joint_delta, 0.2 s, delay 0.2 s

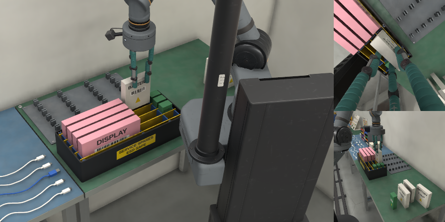R joints 7 -67 26 112 -14 50 111, 389 271 196, 1 -1 -100, 90 44 0, 38. Torso joints 826. Base. Camera -936 491 1187, 75 -18 -64, -19 -98 6

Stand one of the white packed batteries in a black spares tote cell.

R513484571521529390537490 B500500500
